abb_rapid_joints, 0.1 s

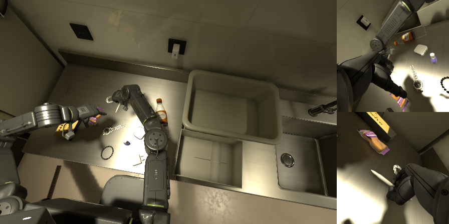R joints 78 -3 -90 38 110 -54 -51, 610 100 802, 0 0 -100, 16 99 0, 0, tips 15 29 90, 16 46 91, 6 37 52, -8 35 47, -18 35 43. L joints 70 53 -54 129 73 -81 31, 443 121 972, 0 0 -100, -76 64 0, 56, tips 13 7 104, 13 -85 105, 5 -37 62, -8 -34 57, -18 -33 51. Torso joints 631. Base. Camera 250 -205 1666, 38 2 -92, 16 -99 5
T_ROB_R: MoveAbsJ [78.2,-2.8,-89.9,37.9,110.2,-54.3,-50.6], vmax, fine, tool0;
T_ROB_R: g_MoveTo 0.0;
T_ROB_R: Set_thumb [14.7,29.2,89.9];
T_ROB_R: Set_index [15.6,45.7,91.3];
T_ROB_R: Set_middle [5.5,37.5,52.3];
T_ROB_R: Set_ring [-8.4,34.9,47.2];
T_ROB_R: Set_little [-18.1,34.6,43.2];
T_ROB_L: MoveAbsJ [69.5,52.6,-53.8,129.3,73.2,-81.2,30.6], vmax, fine, tool0;
T_ROB_L: g_MoveTo 55.6;
T_ROB_L: Set_thumb [12.9,7.5,104.1];
T_ROB_L: Set_index [12.9,-84.7,105.3];
T_ROB_L: Set_middle [5.0,-36.7,62.4];
T_ROB_L: Set_ring [-8.2,-33.7,56.7];
T_ROB_L: Set_little [-18.2,-32.5,51.3];
Set_torso [631.3];
Set_base [0.0,0.0,0.0];

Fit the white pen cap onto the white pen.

T_ROB_R: MoveAbsJ [82.9,3.7,-89.6,48.5,108.9,-55.8,-42.6], vmax, fine, tool0;
T_ROB_R: g_MoveTo 0.1;
T_ROB_R: Set_thumb [15.3,34.3,87.7];
T_ROB_R: Set_index [16.6,40.0,88.2];
T_ROB_R: Set_middle [5.5,37.5,52.2];
T_ROB_R: Set_ring [-8.5,35.0,46.9];
T_ROB_R: Set_little [-17.8,34.6,43.3];
T_ROB_L: MoveAbsJ [69.6,52.5,-53.8,129.3,73.1,-81.3,30.7], vmax, fine, tool0;
T_ROB_L: g_MoveTo 40.1;
T_ROB_L: Set_thumb [12.9,-4.7,95.5];
T_ROB_L: Set_index [12.8,-73.7,95.7];
T_ROB_L: Set_middle [4.9,-36.7,62.7];
T_ROB_L: Set_ring [-8.5,-33.3,55.1];
T_ROB_L: Set_little [-18.1,-32.6,50.4];
Set_base [0.0,-0.1,0.0];
